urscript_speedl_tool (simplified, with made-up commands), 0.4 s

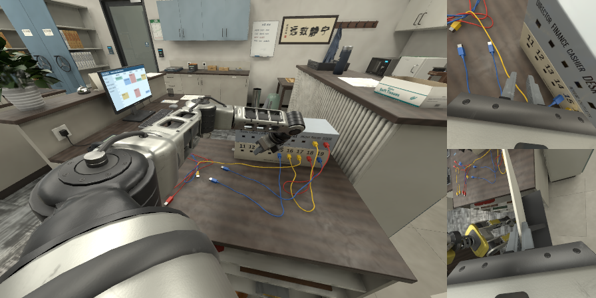R 523 172 -117, -30 82 50, 94 35 0, 4. L 153 378 524, -31 83 45, 81 -1 58, 22. Base. Head 55 35. Camera 500, 0 57 82, 100 0 0

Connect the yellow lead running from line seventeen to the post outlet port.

right: speedl(in_tool([0.000, 0.000, 0.000, 0.00, 0.00, 0.00]), a=5)
right: rq_move(255)
left: speedl(in_tool([0.067, -0.116, 0.101, 0.35, -0.23, -0.58]), a=5)
left: rq_move(204)
set_base([0.000, 0.000, 0.000])
set_head([0.00, 0.00])
